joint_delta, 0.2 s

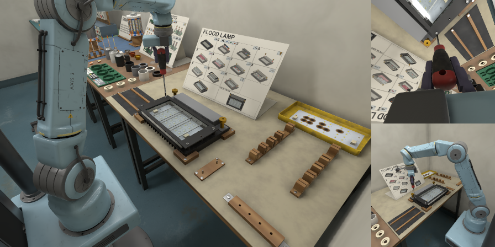R joints -33 21 -15 81 -23 95 112, 524 186 218, 0 0 -100, -84 55 0, 31. Torso joints 336. Base. Camera 99 -479 499, 48 63 -61, 78 -63 -3

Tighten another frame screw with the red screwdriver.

R475495459512513493733494 B500500500
